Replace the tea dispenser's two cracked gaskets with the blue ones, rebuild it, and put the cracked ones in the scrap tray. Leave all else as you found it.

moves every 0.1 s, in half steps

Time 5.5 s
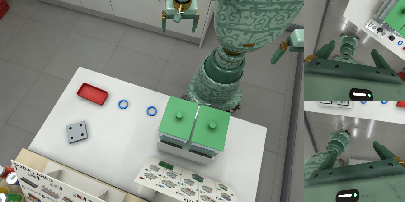C565 R524671412499600501400499504110e517599481 L614654356500600500400500504110e674621390

hold
B501499500
B503498499
R500500500 L500500500 B507496498
B510494497
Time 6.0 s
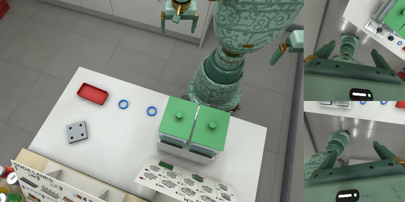C565 R523671410499600501400499504110e516599480 L612654354500600500400500504110e673621388

B513492496
B517491495
B520489494
B522487493
B524486492
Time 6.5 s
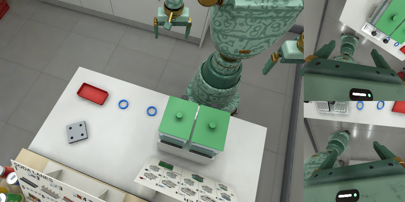C565 R515671402499600501400499506110e510599473 L603654344500600500400500506110e665621378

B526485492
B528483492
B529483491
B530482491
B530482491
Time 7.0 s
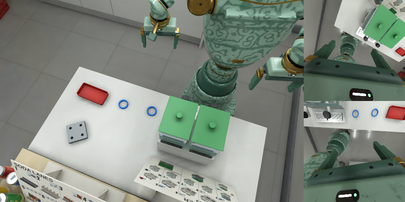C565 R503671391499600501400499510110e500599462 L589654330500600500400500509110e652621362

B530482490
B530482490
B530483491
B529484492
B527484492
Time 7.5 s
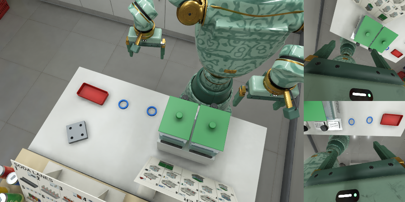C565 R490671379499600501401499513110e490599450 L574654315500600500401500513110e638621346

B525485492
B523486493
B521488494
B518490494
B515491495
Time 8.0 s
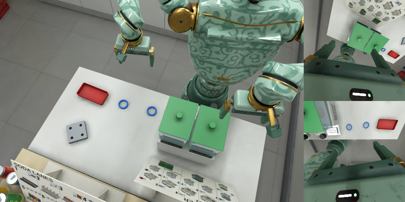C565 R480671371500600501401499516110e482599442 L563654306500600500401500515110e627621333

B512493497
B509495497
B505497498
hold
hold
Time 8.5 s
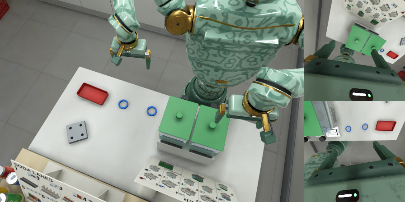C565 R478671369500600501401499516110e479599439 L559654303500600500401500516110e623621329

hold
hold
hold
hold
hold
R483520491496490499500e458536500 L500488500496510504500
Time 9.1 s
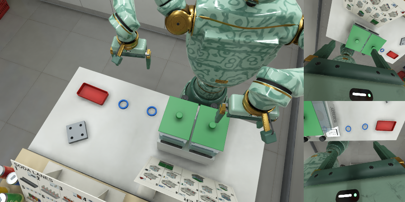C565 R478671370499600501401499516110e479599439 L560654303500600500401500516110e623621330

R465544479493480496500e415578500 L497478500493518507500
R451562467489474494500e404602491 L494468500490526510500
R445574459486470494500e417602487 L494464503489530511500
R451580453486466494500e431598478 L497462508489532511500
R458578449487466496460e444592471 L497468514490530510500
